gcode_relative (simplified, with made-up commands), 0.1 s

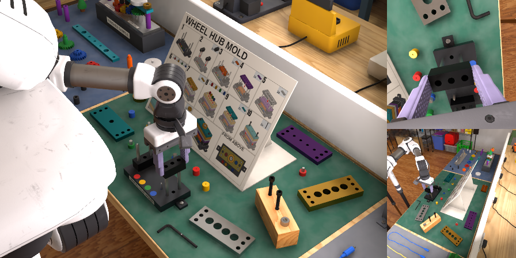R 544 132 995, 1 0 -100, -100 1 -1, 58. Base. Camera 20 -628 1861, 47 61 -64, 79 -61 0

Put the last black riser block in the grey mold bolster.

G91 G1 X0.0 Y0.0 Z-5.0 A0.0 B0.0 C0.0 S47.9
